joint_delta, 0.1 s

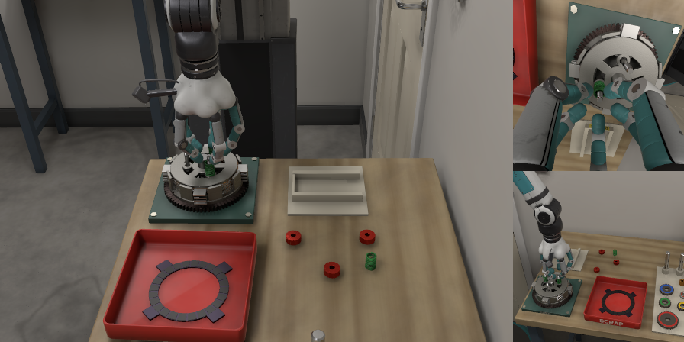R joints -1 33 120 0 27 -136, 505 7 963, 0 0 -100, -73 69 0, 32, tips 0 -24 147, 23 -7 146, 14 19 146, -14 19 147, -23 -7 147. Torso joints 816. Base. Camera 1372 173 1562, -80 -8 -59, -7 100 -5

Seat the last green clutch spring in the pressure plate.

R483492486499523573501t500500500i501500500m500500500r500500500l499500500
